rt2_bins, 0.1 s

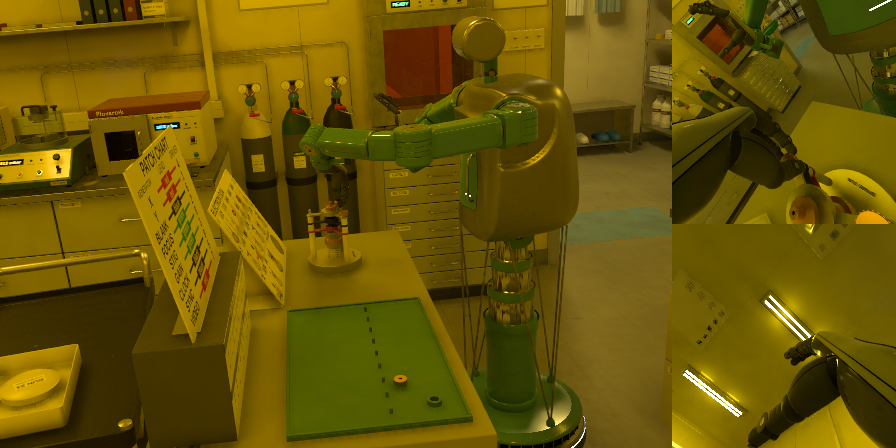R 376 -251 348, 93 0 36, -36 0 93, 96, tips 15 -12 123, 21 106 124, 4 106 125. L 518 87 168, 0 0 -100, 36 93 -1, 11, tips 24 -34 124, 25 -58 124, 3 -62 125. Base. Camera 594 1918 702, -3 -95 -31, -100 6 -8

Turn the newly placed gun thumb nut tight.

0 128 128 128 128 128 128 0 128 128 128 128 128 128 128 128 128 128 128 129 128 128 134 220 128 129 128 128 127 128 128 128 128 128 128 128
